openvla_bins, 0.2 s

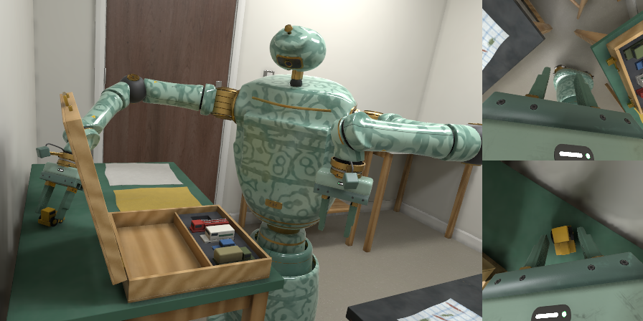R -484 131 940, -26 93 -26, -94 -19 29, 52. L 203 145 802, -12 96 26, -91 -21 36, 44. Base. Camera 464, 12 -96 -26

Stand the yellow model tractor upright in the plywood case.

128 128 128 128 128 128 122 128 128 128 128 128 128 102 128 128 128
